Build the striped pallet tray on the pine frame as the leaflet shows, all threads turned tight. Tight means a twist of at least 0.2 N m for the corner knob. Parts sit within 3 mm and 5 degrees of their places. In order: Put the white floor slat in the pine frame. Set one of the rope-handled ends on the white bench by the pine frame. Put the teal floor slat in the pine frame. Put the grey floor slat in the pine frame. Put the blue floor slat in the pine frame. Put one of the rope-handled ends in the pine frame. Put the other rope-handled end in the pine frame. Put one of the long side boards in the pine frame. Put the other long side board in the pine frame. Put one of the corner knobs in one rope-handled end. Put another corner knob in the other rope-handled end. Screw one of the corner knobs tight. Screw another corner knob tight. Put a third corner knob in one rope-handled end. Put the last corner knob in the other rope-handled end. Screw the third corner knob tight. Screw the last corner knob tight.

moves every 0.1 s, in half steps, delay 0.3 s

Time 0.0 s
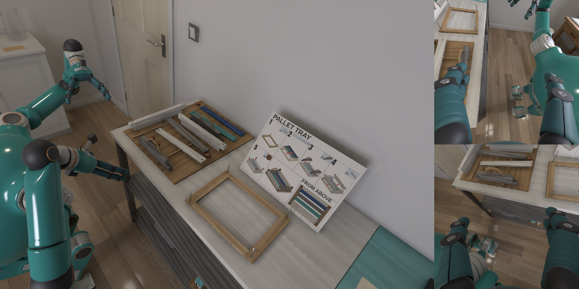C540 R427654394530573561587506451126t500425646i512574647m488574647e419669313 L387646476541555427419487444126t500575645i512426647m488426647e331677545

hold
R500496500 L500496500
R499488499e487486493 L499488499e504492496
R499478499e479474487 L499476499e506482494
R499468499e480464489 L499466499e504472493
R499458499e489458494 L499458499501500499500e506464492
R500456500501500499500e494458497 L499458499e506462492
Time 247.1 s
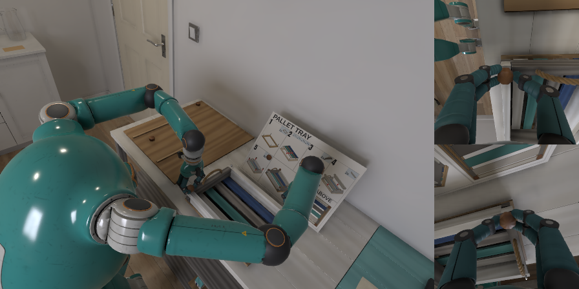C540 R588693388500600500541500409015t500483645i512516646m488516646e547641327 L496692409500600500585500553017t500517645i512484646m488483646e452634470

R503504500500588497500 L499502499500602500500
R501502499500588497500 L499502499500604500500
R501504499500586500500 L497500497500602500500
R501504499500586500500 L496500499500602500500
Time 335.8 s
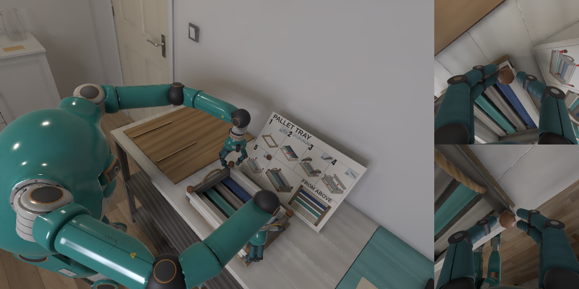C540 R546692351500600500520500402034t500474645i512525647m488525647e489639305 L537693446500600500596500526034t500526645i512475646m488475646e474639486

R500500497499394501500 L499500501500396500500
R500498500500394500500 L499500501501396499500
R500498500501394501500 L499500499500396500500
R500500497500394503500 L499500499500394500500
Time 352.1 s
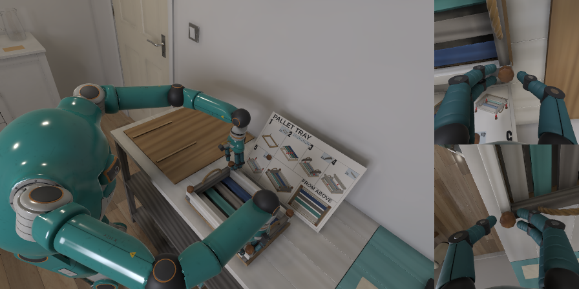C540 R546692351500600500586500551034t500474646i512525647m488525646e488638305 L537692446500600500447500585034t500527646i512475647m488475647e473640486

Rt500505500i500494500m500495500 L499500499t500494500i500506500
Rt500505500 Lt500494500m500505500
R499500499t500505500i500494500m500495500 Lt500494500i500506500m500505500
Rt500505500i500494500m500495500 Lt500494500i500506500m500505500
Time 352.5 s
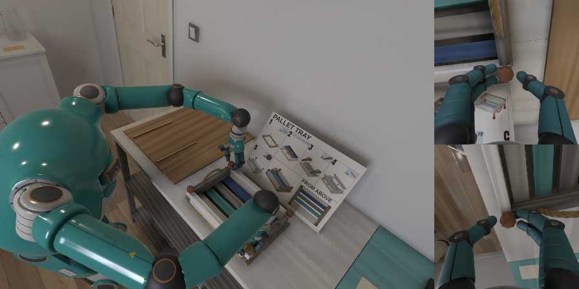C540 R546692351500600500585500552031t500476646i512524647m488524646e488638305 L537692446500600500446500584031t500525646i512477647m488477647e473641486

Rt500505500i500494500m500499500 Lt500494500i500506500m500505500
R500500500500502500500t500502500i500499499 Lt500499499i500501499m500502500
R500500500500510500500t500505498i500495498m500495499 L500500500500508500500t500493497i500506497m500505498
R500500500500546500500t500510496i500491496m500491497 L501502501500546500500t500487495i500511496m500509497
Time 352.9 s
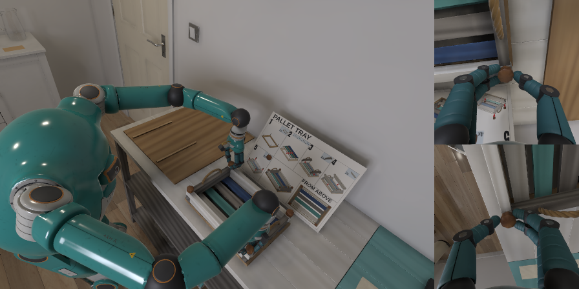C540 R546692351500600500585500552021t500481646i512518647m488520647e488638304 L537692446500600500446500584020t500519646i512482648m488482647e473640486

R500500500500584500500i500490497m500490497 L501500501499584501500t500483493i500514495m500512495
R500500500499602499500t500510496m500490497 L501500501499600501500t500486494i500512496m500509496
R500500500500608497500t500511496i500490497m500489497 L501500501500606500500m500510496
R499500499500610497500t500513495i500489496m500488496 L501500499500608500500t500486495
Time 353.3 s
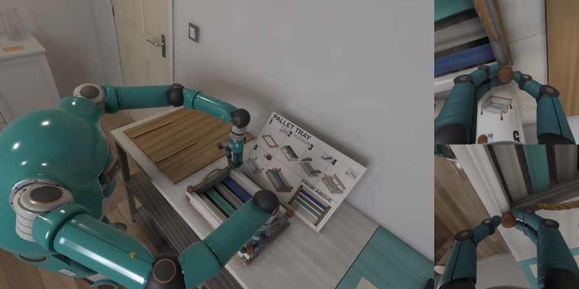C540 R546692351500600500596500530018t500483645i512517647m488520647e488638305 L537693446500600500468500595018t500518646i512482647m488483647e473640486

R499500499500610500500t500514494i500488495m500487495 L501500499500608500500t500485494i500514495m500512496
R500500500500608500500i500488496 L500500500499606501500
R500500500500610497500m500488496 L500500500499606501500
R500500500500610497500 L500500500500608500500
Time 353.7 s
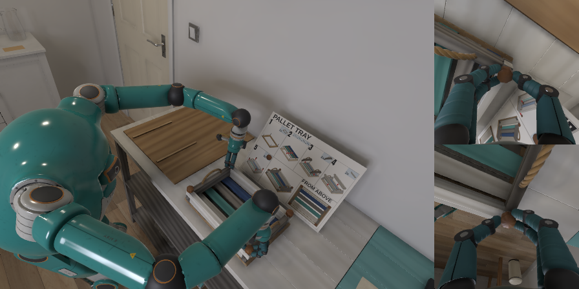C540 R546692352500600500587500451017t500483645i512516647m488519647e488639305 L537693446500600500546500589017t500517645i512482647m488483646e473640486

R500500500500610500500 L500500500499608499500
R501500499500610500500 L500500500499606501500
R500500500499608499500t500510496i500492497m500491497 L500500500500608500500
R501500499499608499500t500511496i500491497m500490497 L499500499500608500500
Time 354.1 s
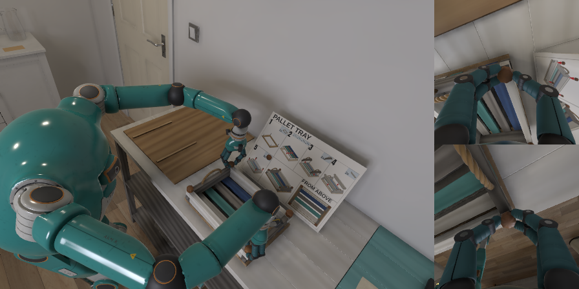C540 R546692352500600500522500402017t500483645i512516647m488519646e488639305 L537693446500600500596500528017t500517645i512483647m488483646e474639485

R500500500500608497500t500513495i500490496m500489496 L497500500500606500500
R500500500500610497500t500511496i500491497m500490497e500496497 L497500500499606501500
R500500500500610500500t500510496i500492497m500491497 L497500500499608501500
R501500501500608500500t500511496i500491497m500490497 L499500501499606501500
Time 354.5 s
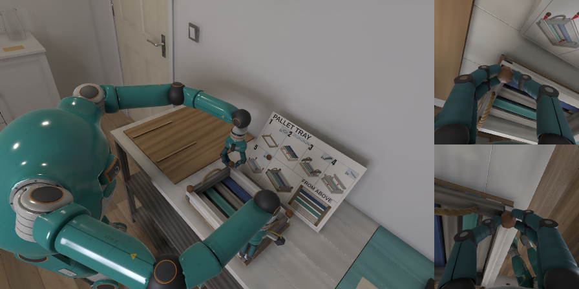C540 R546692351500600500443500418017t500483645i512516647m488519647e489640305 L537693445500600500586500449017t500517645i512483647m488483646e474638485

R501500501500608497500t500510496i500492497m500491497 L499500501500606500500
R500500500500610497500t500511496i500491497m500490497 L497500500500608500500
R501500499500610500500t500513495i500490496m500488496 L497500500499608501500
R501500499500608500500t500514495i500489496m500487496 L500500500499606501500
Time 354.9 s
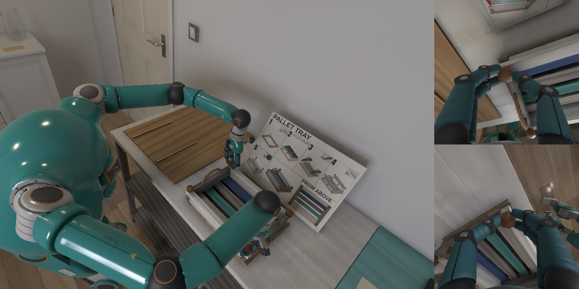C540 R547692351500600500401500487017t500483645i512516647m488519647e489640305 L537693445500600500522500403017t500517645i512483647m488483646e474638485

R500500500500608497500 L500500500499606501500
R500500500500610497500 L500500500499608499500
R501500499499610499500t500514494 L500500500499606499500
R500502500500610500500 L500500500499608501500
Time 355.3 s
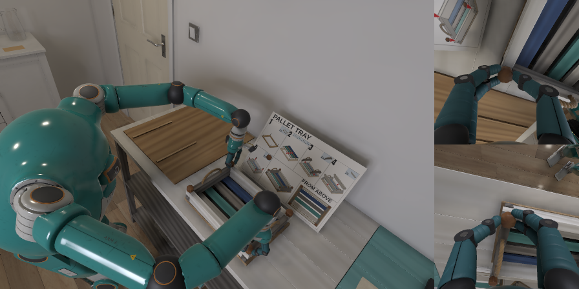C540 R546692351500600500423500564017t500483645i512516647m488519647e489640305 L536693446500600500444500417017t500517645i512483647m488483646e474638486

R500502500501610499500 L500500500499608501500
R500502497500608497500 L500500500500608500500
R500502497499600499500 L500500500500598500500
R501500499500564500500 L500500500500562500500
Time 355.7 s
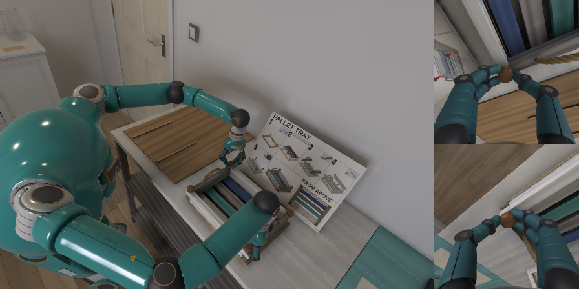C540 R546692351500600500496500600017t500483645i512516647m488519647e488641305 L536693446500600500401500484017t500517645i512483647m488483646e473637486

R500500497500524500500 L500500500500522500500
hold
hold
R500502497500496500500t500510496i500492497m500490497 L500500500500498500500t500489496i500510497m500509497
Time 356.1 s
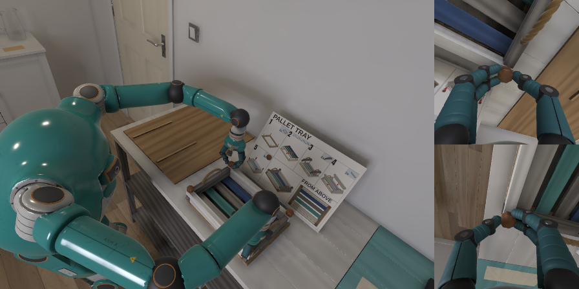C540 R546692351500600500552500585017t500483645i512516647m488519647e488642305 L536693446500600500409500540017t500517645i512483647m488483646e473637487

R500502497500494500500t500504499i500497499m500497499 L500500500500494500500t500496499i500503499m500503499
R501500496500488500500t500499500i500501500m500501500 L500500500500488500500t500501500i500499500m500499500
R501500496499476501500t500498500i500502500m500502500 L500500500500476500500t500502500i500498500m500498500
R501502499499442501500t500496500i500503500m500503500 L501502499500444500500t500503500i500497500m500497500
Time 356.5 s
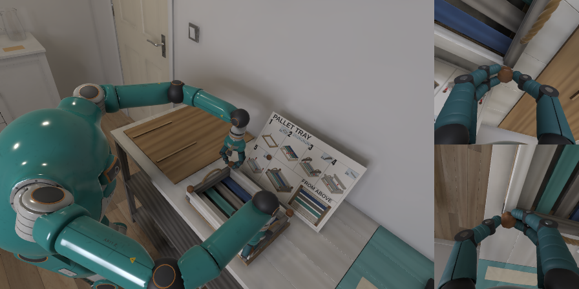C540 R546692351500600500551500586017t500483645i512516647m488519647e488642304 L536693446500600500408500539017t500517645i512483647m488483646e473637487

R503502500500410500500t500496500i500503500m500504500 L501502499500412500500t500504500i500496500m500496500
R503500500500396500500t500493500i500507499m500506499 L500500497500400500500t500507500i500494500m500494500
R501498501500392503500i500505500m500503500 L500498497500396500500
R501500501500394503500m500501500 L501500499501396501500t500503500m500497500
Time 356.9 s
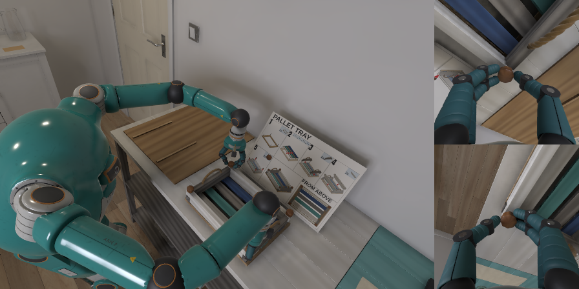C540 R546693350500600500521500598024t500480645i512520647m488522647e488642305 L536693446500600500400500509023t500521646i512480647m488480647e473637487

R501500501500394500500i500501500 L501500499503396500500i500499500
R501500501500394500500 L501500499501398499500
R500500503500394503500 L501500499501398499500
R500500503500394503500 L501500501500396500500
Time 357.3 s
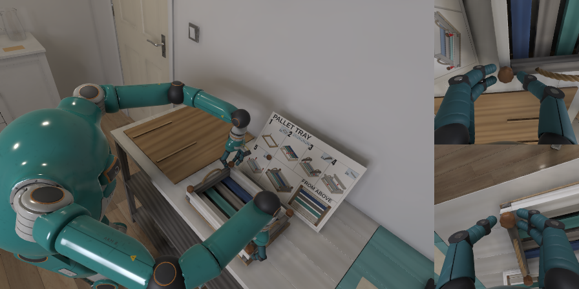C540 R547693351500600500444500583034t500474645i512525647m488526647e489641305 L537693445499600500424500435034t500526646i512475647m488475647e474638486

R500500503500394500500 L503500500500396500500
R499500501500394500500 L501500501501396499500
R499500501501394501500 L500500500501398499500
R499500501501394501500 L501500501500398500500
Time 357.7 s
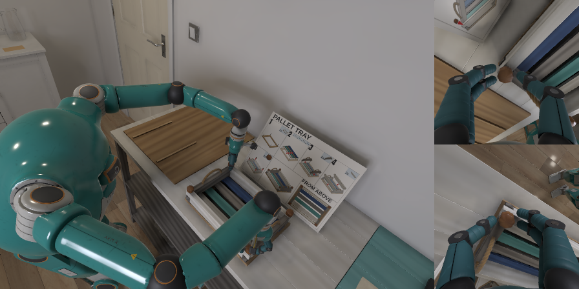C540 R547693351500600500401500516034t500474645i512525647m488525647e489640306 L537693445500600500492500400034t500526646i512475647m488475647e474638486

R500500500499392501500 L501500501500396500500
R500500500499394501500 L500500500500396500500
R499500501501394501500 L500500500500396500500
R499500501501394501500 L500500503503398500500
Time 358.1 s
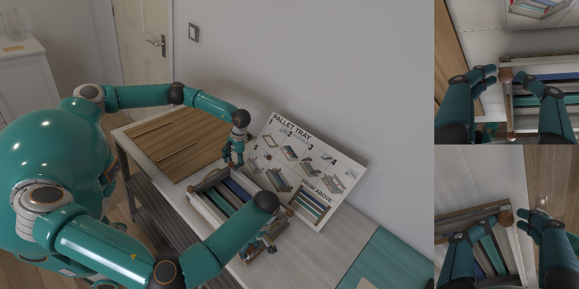C540 R546693351500600500420500440034t500474645i512525647m488525647e489640305 L537693446500600500565500424034t500526646i512475647m488475647e474638486

R497500500500394500500 L500500503503398500500
R497500500500394500500 L500500500500396500500
R499500499500394503500 L499500501500396500500
R499500499500392503500 L499500501500396500500
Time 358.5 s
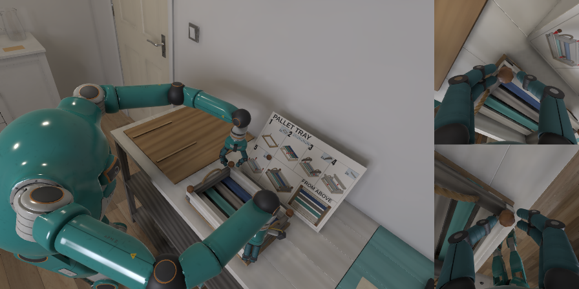C540 R546693352500600500489500401034t500474645i512525647m488525647e489639305 L537693446500600500600500493034t500526646i512475647m488475647e474638485

R500500500500392500500 L499500501501396499500
R499500499500394500500 L499500501501396499500
R499500499500394503500 L499498501500396500500
R500500500500394503500 L500498500500396500500
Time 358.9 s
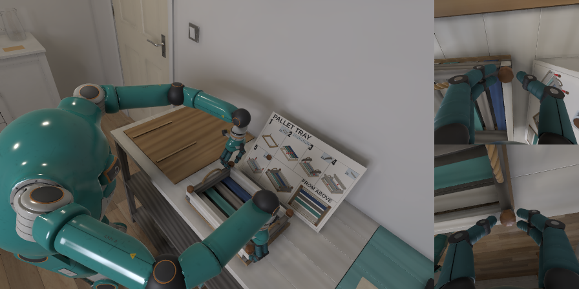C540 R546693351500600500565500424034t500474645i512525647m488525647e488639305 L537693446500600500575500566034t500526646i512475647m488475647e473639486

R501500499500394500500 L499500499500396500500
R501500499500394500500 L499500499500398500500
R500500497499402501500 L499500499500404500500
R501500499499440501500 L499500499500440500500
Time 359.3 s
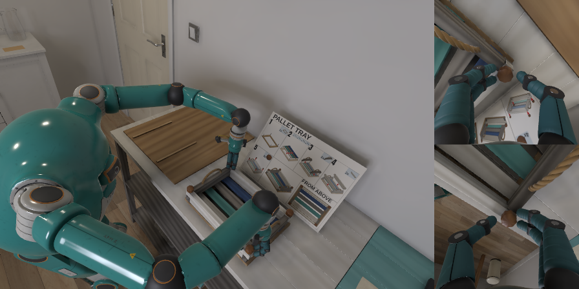C540 R546693351500600500600500494034t500474645i512525647m488525647e488639304 L537692446500600500506500600034t500526646i512475647m488475647e473639486

R500500500500478500500
hold
hold
Rt500504500i500496500m500495500 Lt500495500i500505500m500505500
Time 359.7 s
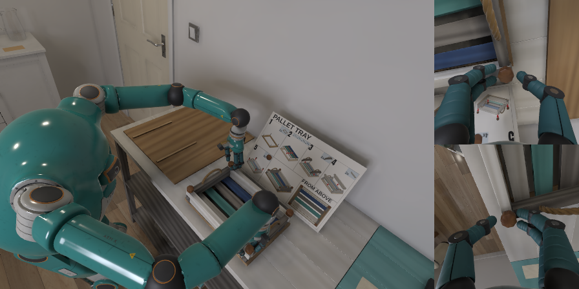C540 R546693351500600500587500549034t500474645i512525647m488525647e488638304 L536692446500600500452500588034t500526646i512475647m488475647e473640486

R501500501i500495500m500494500 Lt500494500i500506500
Rt500504500i500495500 Lt500494500i500506500m500505500
Rt500504500i500495500m500494500 L499500501t500494500i500506500m500505500
R500500500500502500500t500504500i500495500m500494500 Lt500494500i500506500m500505500
Rt500504500i500495500m500499499 Lt500494500i500507500m500505500
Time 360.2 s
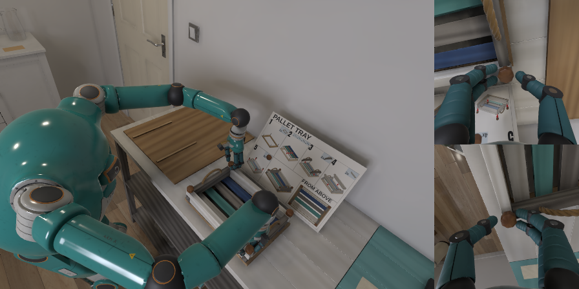C540 R546693351500600500587500550029t500477645i512523647m488522647e488638304 L536692446500600500452500588028t500523646i512478647m488478647e473640486

R500500500t500504500i500499500m500500499 Lt500494497i500505497m500505498
R500500500500508500500t500504499i500496499m500494498 L500502500501508501500t500484492i500513494m500512495
R500500500500542500500t500514494i500488495m500485495 L500502500500542500500t500475487i500519491m500519492
R500500500500580500500t500518492i500484494m500482494 L501500501500578500500t500474486i500521491m500520491
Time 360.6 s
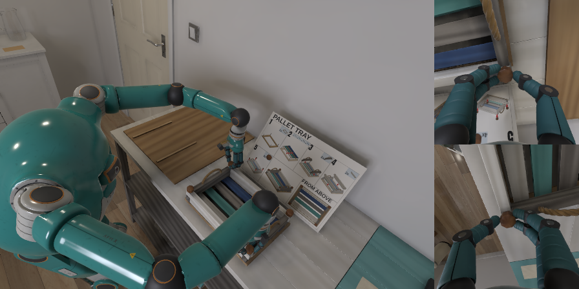C540 R546693351500600500587500549021t500481645i512518647m488519647e488638304 L536692446500600500452500588020t500518647i512482648m488481647e473640487

R499500501500596500500i500486494 L501500501500594500500m500520492
R497500500501602499500i500486495 L503500500500598500500t500475487
R497500500500602497500t500518492i500485494m500482494 L503500500500598500500
R500500500499602499500 L501500499500598500500
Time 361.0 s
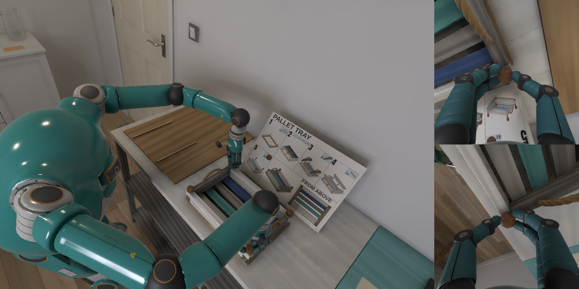C540 R546693351500600500598500520017t500483645i512517646m488518647e488639305 L536693446500600500481500598016t500516645i512484646m488482646e473640487

R500500500500602500500t500519491i500484494m500482493 L500500500499598501500
R500500500501602499500t500521490i500483493m500481492 L500500500499598501500
R500500500500602497500m500480492 L500500500500598500500
R500500500499602499500t500524488i500481492m500478491 L500500500500598500500
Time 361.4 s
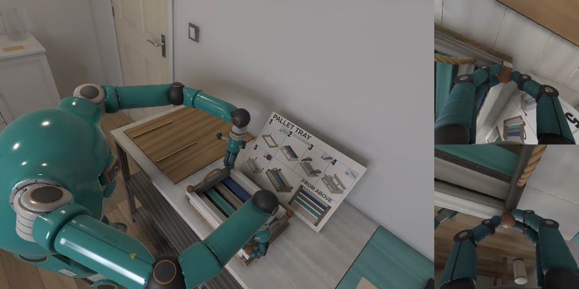C540 R546693352500600500578500438017t500483645i512516646m488517647e489639305 L537693446500600500561500579016t500516645i512484646m488482646e473639486

R500500500499602499500 L499500499500598500500
R500500500499602499500e500494500 L499500499500600500500
R500500500500602497500 L499500499500598500500
R500500500501602499500 L500500500499598501500
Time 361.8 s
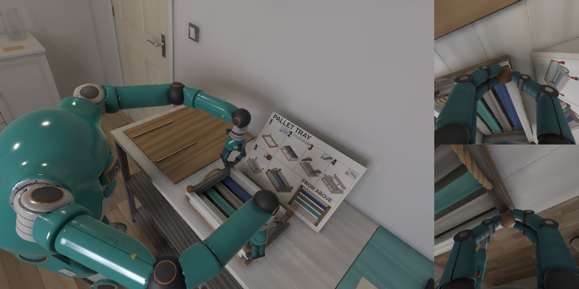C540 R546693352500600500522500402017t500483645i512516646m488517647e489640305 L537693446500600500597500526016t500516645i512484646m488482646e474639486

R500500500500602500500 L500500500499598501500
R501500501500602500500 L499500499500600500500
R501500501499600499500 L497500500500598500500t500476488i500519492m500521491
R500500500499602499500 L499500501500598500500
